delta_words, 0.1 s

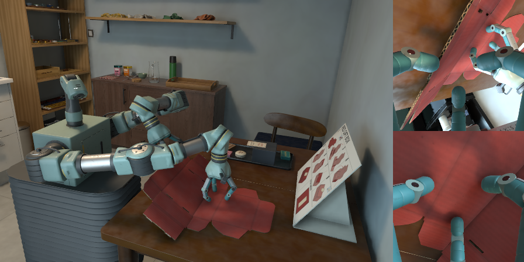R 99 606 956, 0 100 0, -93 0 36, 63, tips 0 -40 143, 34 18 143, -35 18 143. L -74 494 1023, 52 83 -20, 70 -28 66, 46, tips 0 31 133, 28 -16 130, -27 -15 133. Base. Camera 620, 1 34 94, 100 -4 0

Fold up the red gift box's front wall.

R right 1 down 14 away 1 tipaway 0 open 9t500499500i505507503m498507502 L right 23 up 21 near 8 tipright 1 close 5t500500500i493505500m500500500 B500500500
